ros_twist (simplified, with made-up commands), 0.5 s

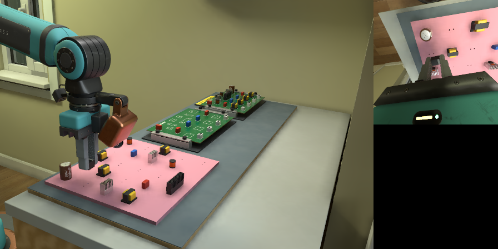R 567 -88 72, 0 0 -100, 5 100 0, 21. Camera 975 -674 409, -29 90 -33, 95 32 5

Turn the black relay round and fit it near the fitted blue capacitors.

twist: {linear: {x: 0.013, y: 0.189, z: 0.006}, angular: {x: 0.00, y: 0.00, z: 1.28}}
gripper: {position: 0.000}
